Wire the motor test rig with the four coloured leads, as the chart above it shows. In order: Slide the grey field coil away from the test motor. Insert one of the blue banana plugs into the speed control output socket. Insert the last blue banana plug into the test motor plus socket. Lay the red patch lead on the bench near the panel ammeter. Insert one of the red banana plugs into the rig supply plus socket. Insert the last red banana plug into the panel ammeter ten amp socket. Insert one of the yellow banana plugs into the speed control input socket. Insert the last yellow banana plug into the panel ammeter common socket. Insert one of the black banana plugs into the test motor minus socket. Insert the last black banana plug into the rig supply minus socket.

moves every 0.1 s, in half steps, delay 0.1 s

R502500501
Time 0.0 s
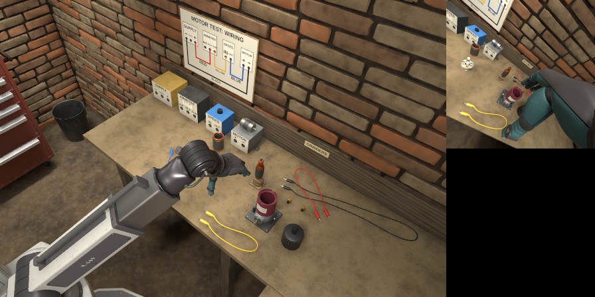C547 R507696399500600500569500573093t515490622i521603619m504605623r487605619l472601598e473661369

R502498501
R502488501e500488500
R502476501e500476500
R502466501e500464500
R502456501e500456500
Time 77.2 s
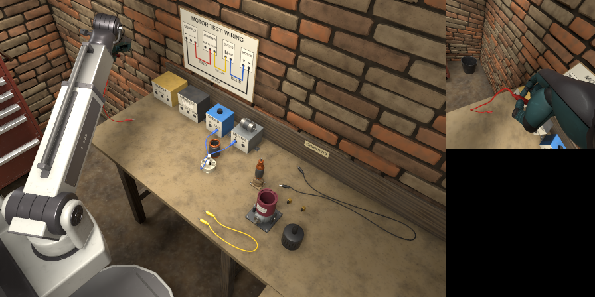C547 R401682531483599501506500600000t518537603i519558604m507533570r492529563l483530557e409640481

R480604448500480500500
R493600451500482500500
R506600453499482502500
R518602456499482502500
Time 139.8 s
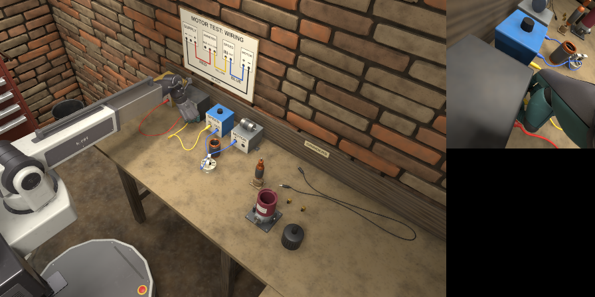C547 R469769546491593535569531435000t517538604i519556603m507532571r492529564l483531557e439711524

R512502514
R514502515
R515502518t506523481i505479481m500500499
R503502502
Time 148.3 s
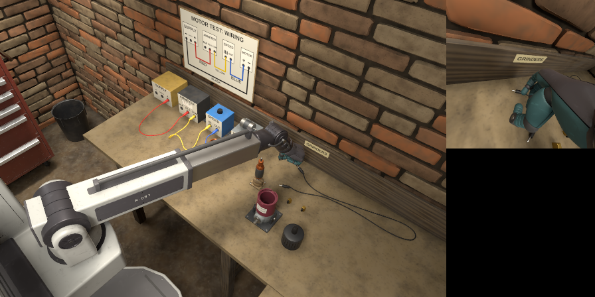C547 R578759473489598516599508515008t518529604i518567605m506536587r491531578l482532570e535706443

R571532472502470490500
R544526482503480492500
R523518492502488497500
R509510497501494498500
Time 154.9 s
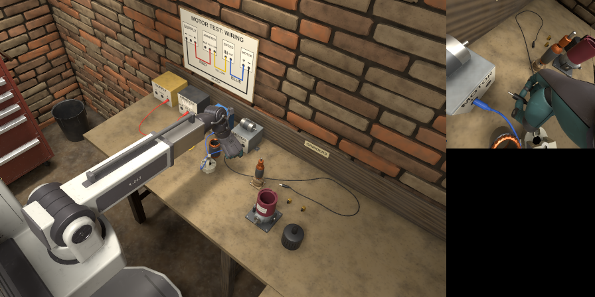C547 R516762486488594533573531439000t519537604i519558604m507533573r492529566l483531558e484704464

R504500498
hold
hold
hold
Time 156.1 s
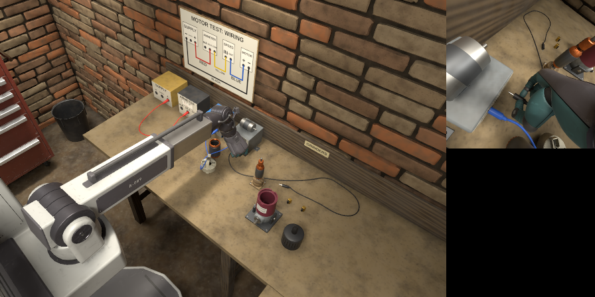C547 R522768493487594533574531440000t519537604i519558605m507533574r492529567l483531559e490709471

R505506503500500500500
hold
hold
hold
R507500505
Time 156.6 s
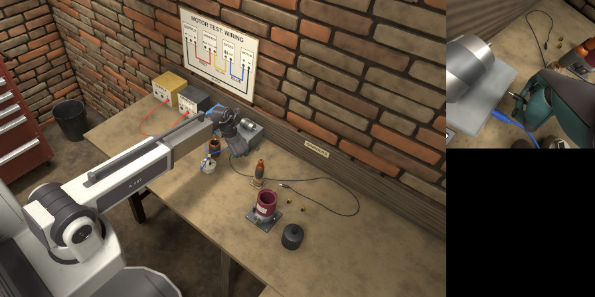C547 R523769494487594533574531441000t519537604i519558605m507533574r492529567l483531559e491710472

R510500510
R512500511
R509500509501500498500
R505500506
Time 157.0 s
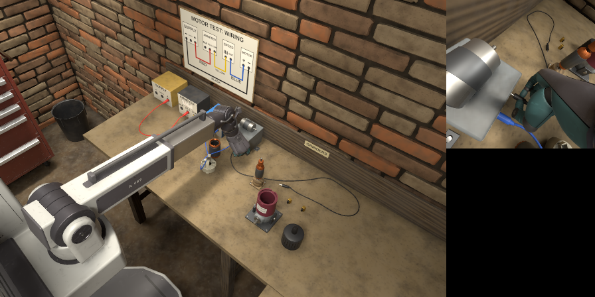C547 R524769496488594533574531440000t518537604i519558605m507533574r492529567l483531559e492710473

Rt500502498i501494496r500500499
Rt500503498m500500499r500500498l501500500
Ri501493496m500500498r500500497l501500499
Rt501506496i502490494
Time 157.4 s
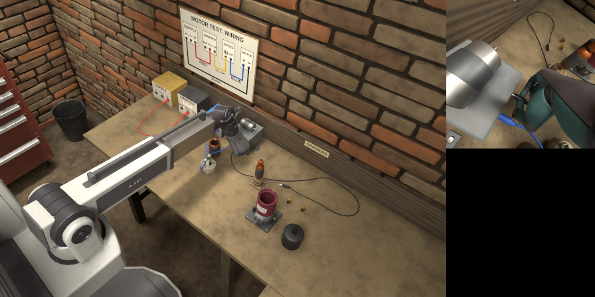C547 R524769496488593534574531441000t518537604i519558604m507533574r492529567l483531559e492711473

Rt502514491i504484489m499500500r500500499l501500501
Rt503521485i505478482r500500499
Rt503522483i505479481m500500499r500500498l501500500
Rt503524482i505479482m500500498
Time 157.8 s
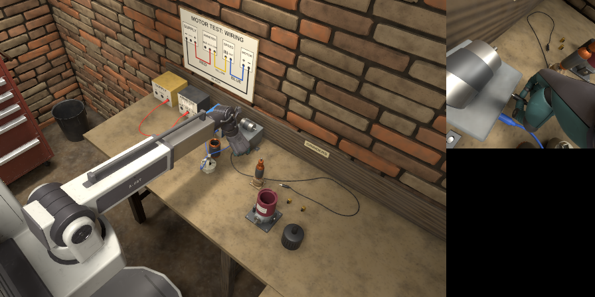C547 R524769496488593534574531441000t518537604i519555603m507533573r492529566l483531559e492711473

R507500505t503524481
R509500509m500500498r499500498l500500499
R509502511
R509502511
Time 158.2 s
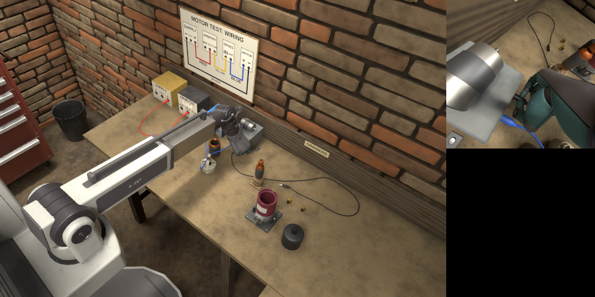C547 R525769497488593534574531441000t517537604i519556603m507533571r492529565l483531557e493711474

R511500512
R512500514
R514502515
R514502515
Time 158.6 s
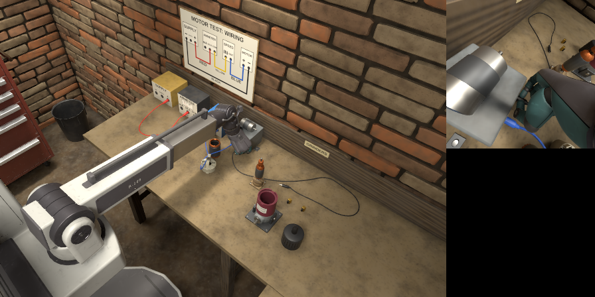C547 R526769498488593534574531440000t516538604i519556604m507533570r492529564l482531557e494711475

R514502515i505478480
R515502518
R503502502500500500500
hold
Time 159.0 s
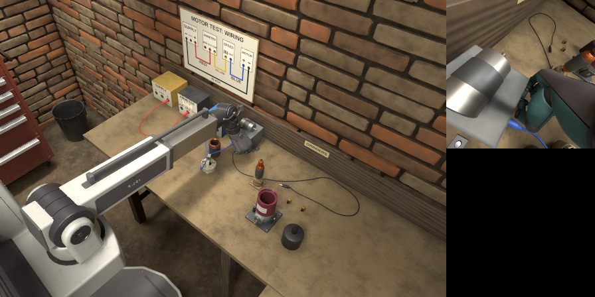C547 R527769499489593534574531440000t514538604i519556604m507533570r492529564l482531557e495711477

hold
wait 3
R502502501
hold
R501502498
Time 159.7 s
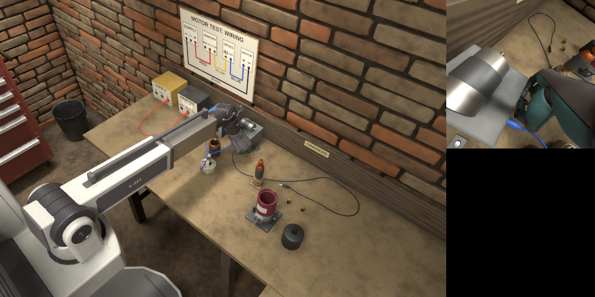C547 R526769498489593534574531440000t515538604i520556604m507533570r492529564l482531557e494711476

R500502497
Rt505522482i505480482r500500498l501500500
Ri505479482
Rt504523481i505478481
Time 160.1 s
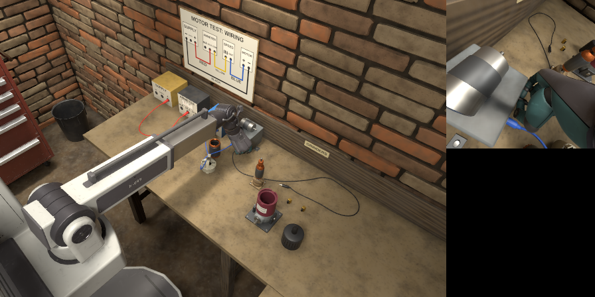C547 R526769498489593534574531440000t516538604i519556604m507533570r492529564l482531556e494711475

Rr500500499
Rt503519486i504483486
Rt501507496i501493496
Rt500499500i500501500r499500500l499500500
Rr499500500l499500500
Rt500499499i500501500r499500500l501500500
Rt500499499i500501500r501500500l501500500
Rt500497500i499503501r501500500
Rt500493501i498508502m500500504r500500503l500500502
Rt500490500i498511502m500501506l500500508
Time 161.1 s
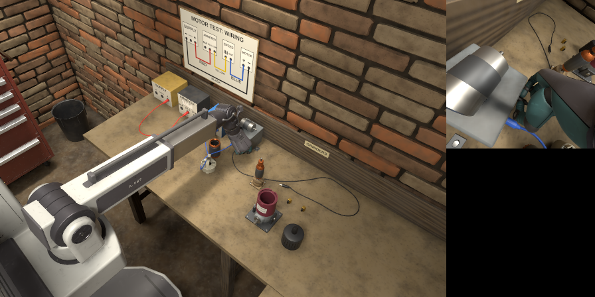C547 R526769498488593534574531440000t516535605i519558604m507533570r492529564l482531556e494711475

Rt502494499i499507501m500502511r499501509l501500509
Rt502499499i500502500m500501505r500501507l500501507
Rt501502499m500500507
R500498500m499501506r500501503l500501502
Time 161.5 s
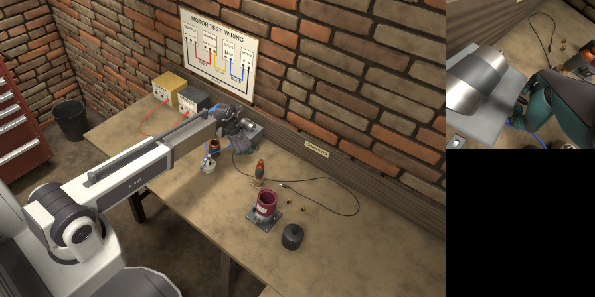C547 R526769498488593534574531440009t517527604i518568606m507534579r492529572l482531564e494711475

R500492497500498500500r500501503l500501502
R499482494500496500500t500501500l500501502
R500468490500492500500m500501502r499501503l500501505
R502456487498486499500m500501502
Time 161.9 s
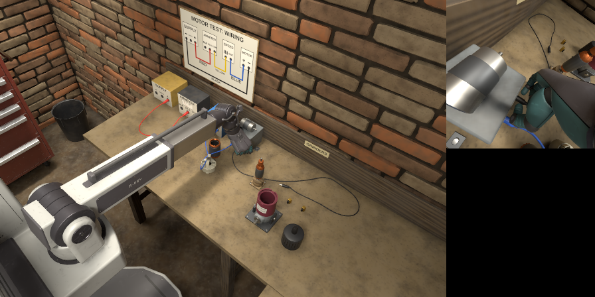C547 R526767497488593533575531441008t517529604i518567606m506535585r492530575l482532567e494709475

R518446481498472496500
R538444473496460495500m500501501
R562458467497446493500
R580474466499436492500
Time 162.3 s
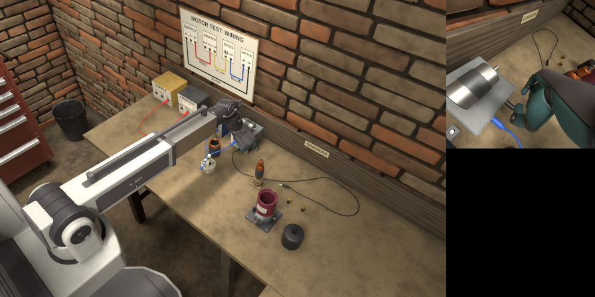C547 R529757493484594529586528456007t517529604i518567606m506536587r491531578l482532570e496700469

R590480462498432489500
R592478462499430487500
R590482458501428488500
R586488453502428490500
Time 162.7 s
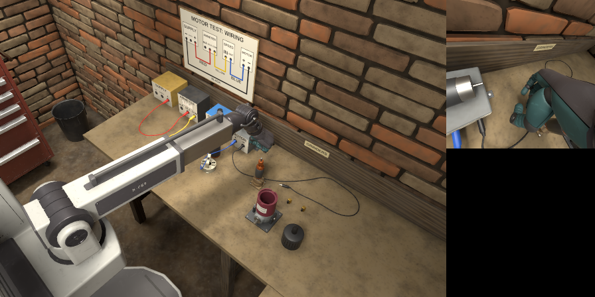C547 R547751486479596518598521502008t517529604i518567606m506536587r491531578l481532570e511697456

R577502446504428488500
R566516436506428487500
R558532428507428490500
R553540425507428490500
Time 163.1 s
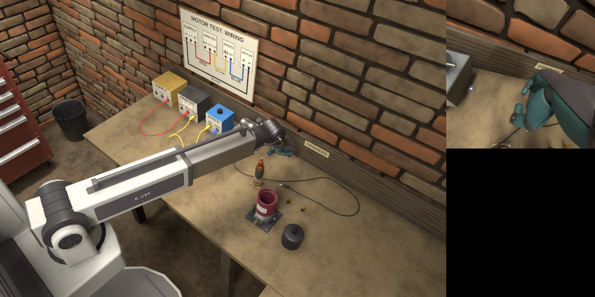C547 R563751474480597509584513552008t517529604i518567606m506536587r491531578l481532570e531698438

R548544424509428491500
R544546426509430494500
R540546435509438494500
R533540450508450496500
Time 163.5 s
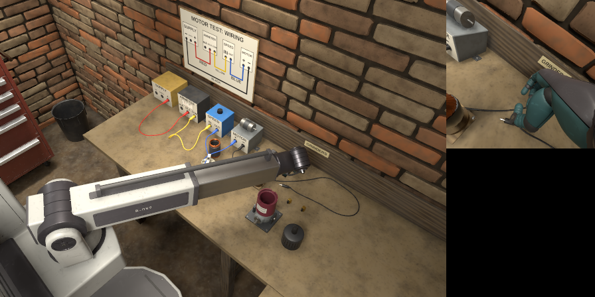C547 R573760458482598505547504588008t517529604i518567606m506536587r491531578l481532570e550708420

R520532468504466498500
R510520485501480498500
R503510495500490500500
hold
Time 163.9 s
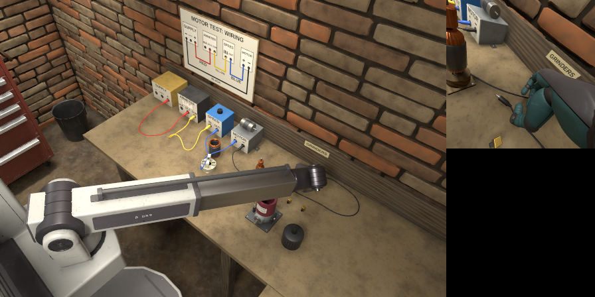C547 R578767450483598504522500598008t517529604i518567606m506536587r491531578l481532570e561715412

hold
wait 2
R499500502
hold
hold
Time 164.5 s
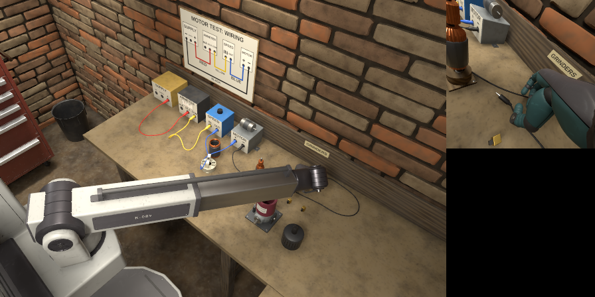C547 R578767450483598504521500598008t517529604i518567606m506536587r491531578l481532570e562715412

hold
R489512502500508500500
R478526504500516500500
R472538505500520500500
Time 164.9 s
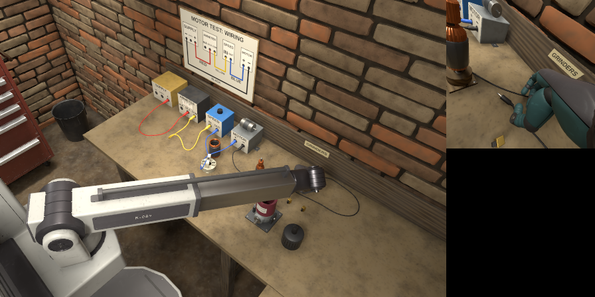C547 R576769450483598504524500597008t517529604i518567606m506536587r491531578l481532570e560716412

R474544506500518500500
R482540505
R492526504
R498514503
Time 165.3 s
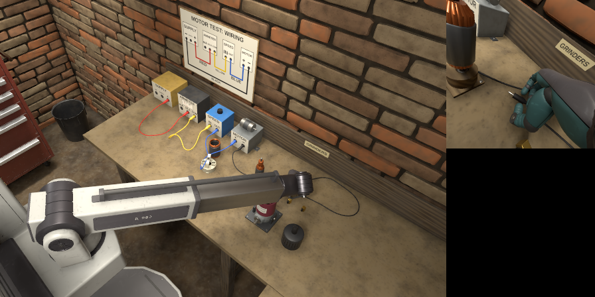C547 R572777451483598506534500594008t517529604i518567606m506536587r491531578l481532570e552723412

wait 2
R500506500t500503500i500497500
Rt500504500i500496500
hold
R500508500t500503501i500496500
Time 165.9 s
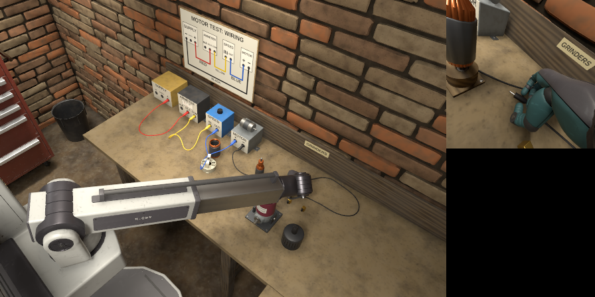C547 R572778452483598506534500594005t517531603i518565604m506536587r491531578l481532570e552724413

Ri500496500
Rt500502501i500496500
Rt500502501i500496500
R500506503t500503501i501495499
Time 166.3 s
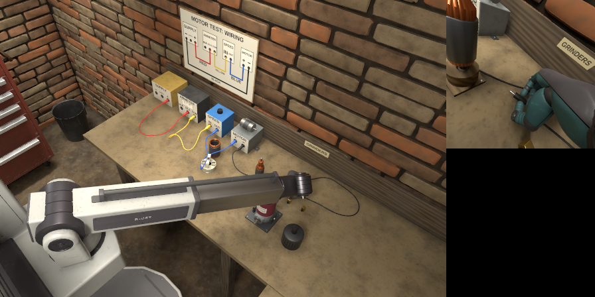C547 R572778451483598506534500594000t517534603i519560604m506536587r491531578l481532570e552724412

R500498503500502500500t500500501i500499500
R500484503t501502499i501498498m500500499r500500498l501500499
R501464506500504500500t501505497i501495497m500498496r501499496l502499496
R498446510500506500500t501507496i501494496
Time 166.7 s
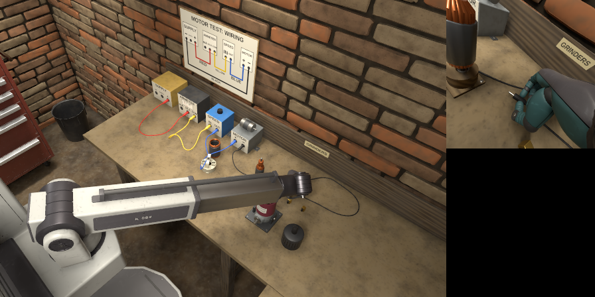C547 R572777452483598506535500594000t517534604i519558604m506536587r491531578l482532570e551723413

R493432527500514500500t500503498i500496498m500498496r500499496l502499496
R488422545500522500500t500502499m500498496r500499496l501499496
R479418566500528500500m500498496r500499496l501499496
R467422579500534500500t500503499i501495498m500499496r500499496
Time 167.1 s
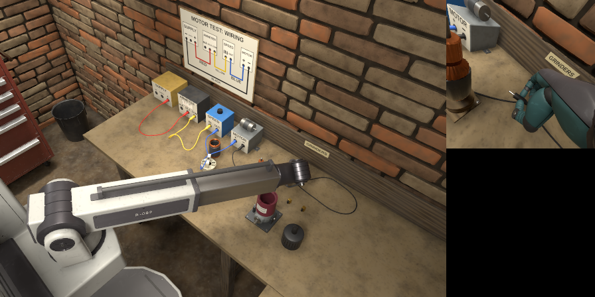C547 R570763457484598508544500590000t518536603i519558604m506534582r492530574l483531565e547711417

R450432579500536500500t500503498i501494497m500499496r500499496l501500497
R430442576500536500500t500504497m500499496r500499496
R411450572500538500500t500505497i501493496m500499496r500499496l501500498
R403458566500538500500t500506496m500499496r500499496l500500498
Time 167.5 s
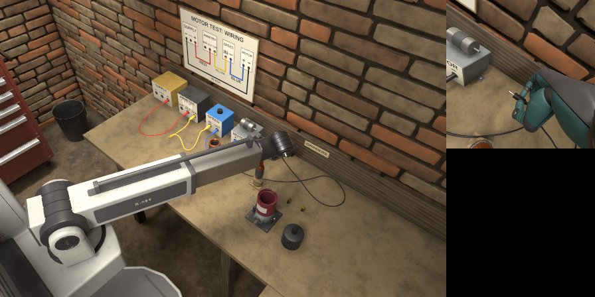C547 R560748473486598511565501576000t518536604i519558604m506532577r492529569l484530560e530698432

R408466558500534500500i502492495m500500496r500500496
R422472548500528500500l500501499
R444480534502520501500m500501498r500500497l500501499
R465488522502512501500m500501498r500500497
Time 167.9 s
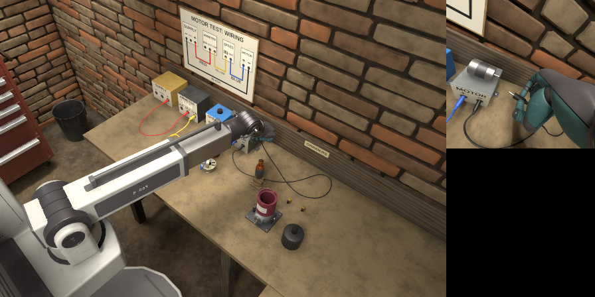C547 R543741484490599514581500559000t517537603i519558604m507532573r492528566l483530558e506691444

R486494510
R496498502500502500500t501504497i500494496
Rt501502499i500496498
Rt501501499m500500502r499501499l501500502
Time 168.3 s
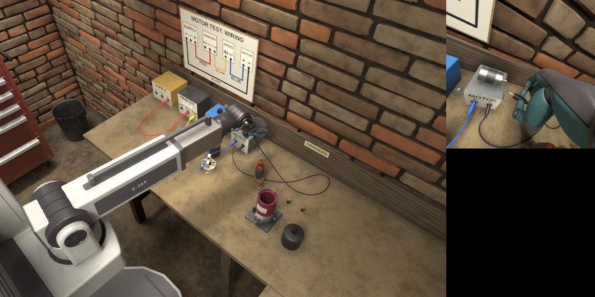C547 R536739488491598515585500552000t517537603i520558604m507533570r492528564l483531557e500690447

Rm500500503r499501501l501500503
Rm500500503l501500504
Rm500500503r500501501
R503502500
hold
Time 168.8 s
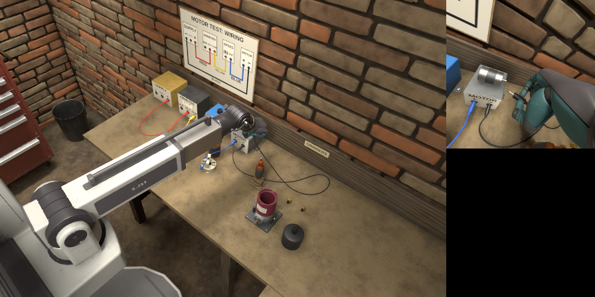C547 R536739488491598515585500552000t518537604i519558604m507533573r492529567l483531559e500690447

hold
hold
B500502500
B499509500
B499518500
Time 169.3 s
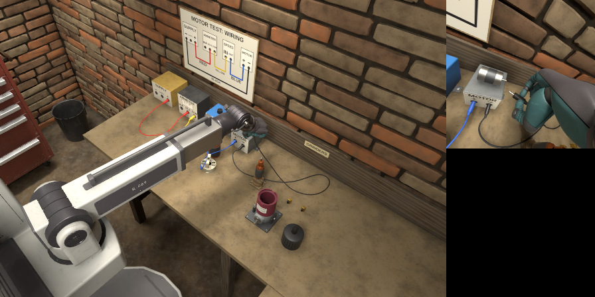C547 R536739488491598515585500552000t518537604i519558604m507533575r492530567l483531560e500690447

B498528500
B498537500
B497544500
B497550500
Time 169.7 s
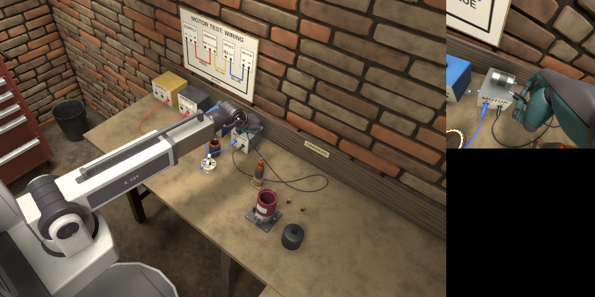C547 R528739495491598515585500552000t518537604i519558604m507533575r492530567l483531560e492690454

B497556500
B496561500
B496563500
B496564500
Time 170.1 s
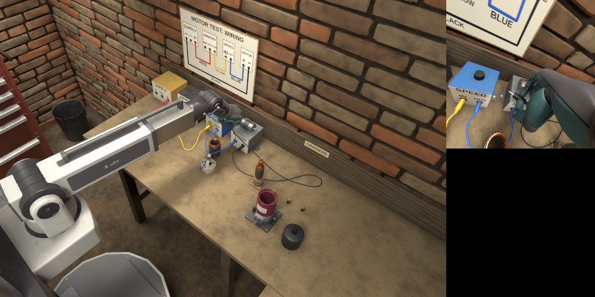C547 R510739510491598515585500552000t518537604i519558604m507533575r492530567l483531560e474690469

B496563500
B496560500
B497558500
B497553500
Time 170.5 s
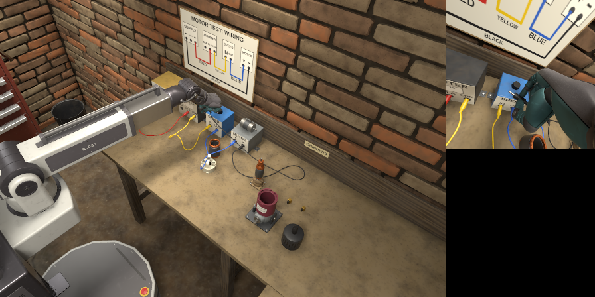C547 R489739527491598515585500552000t518537604i519558604m507533575r492530567l483531560e453690485

B497547500
B498539500
B498529500
B499520500
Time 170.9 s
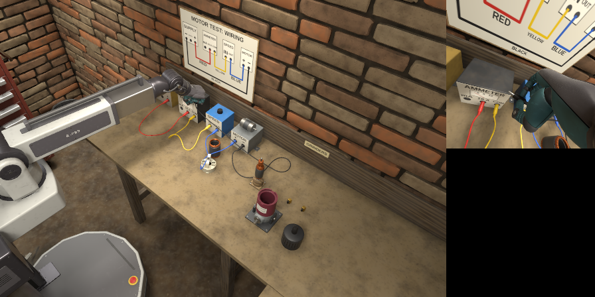C547 R473739541491598515585500552000t518537604i519558604m507533575r492530567l483531560e438690499

B499510500
hold
hold
hold
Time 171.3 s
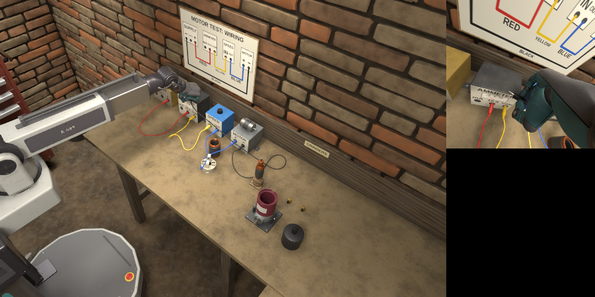C547 R469739544491598515585500552000t518537604i519558604m507533575r492530567l483531560e434690502

hold
hold
hold
R489504505500506500500
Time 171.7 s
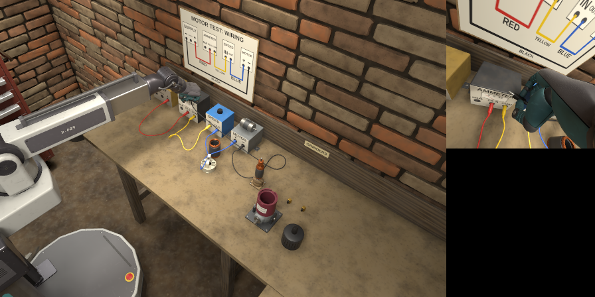C547 R469739544491598515585500552000t518537604i519558604m507533575r492530567l483531560e434690502

R472508512500516500500
R444514524500528500500
R419518536500540500500t500503498
R396524547500550500500
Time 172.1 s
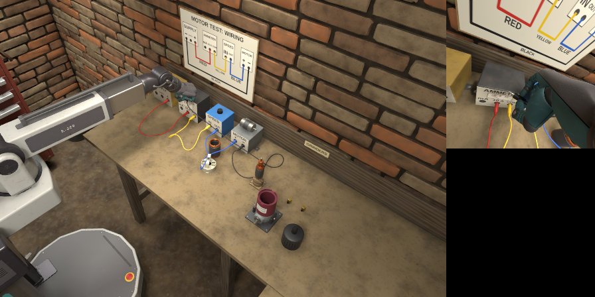C547 R463741546492598516591500542000t518537604i519558604m507533575r492530567l483531560e426691506

R384530551500558500500t500503497m500500499
R379538555499562502500t500504497i500494497m500500498r500500497l501500499
R382544554499562502500t501505497i501494497m500500497r500500496
R385552554499562502500i501493496m500500497l500500498
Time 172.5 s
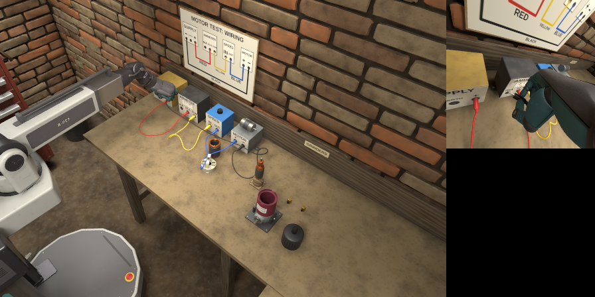C547 R439747557500598518600500503000t518537603i519558604m507533574r492530567l483531560e400697522

R389556551499562502500t501506496i502492496
R399560551499560502500m500500498
R412560553499556502500r499499498l501500500
R440554548499546502500
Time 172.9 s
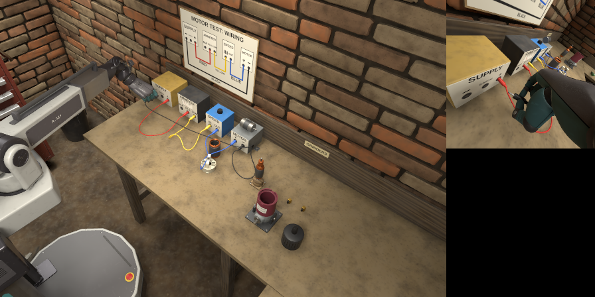C547 R416758567508598516591499459000t518537603i520558604m507533571r492530564l483531557e378706543

R467546540499534504500
R491532530499520504500
R505520521500510503500t501505496i500494496
R508510510500504503500t500503498i499496498
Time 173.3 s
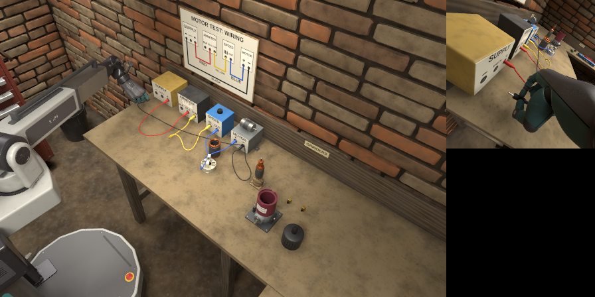C547 R407768576512598513578499437000t518537604i520558604m507533570r492529564l483531557e372715560

Rt500502498i499497498m500500502r500501500l501500502
Rm500500503r500501501l501500503
Ri501496498m500500504r500501502l501500504
hold
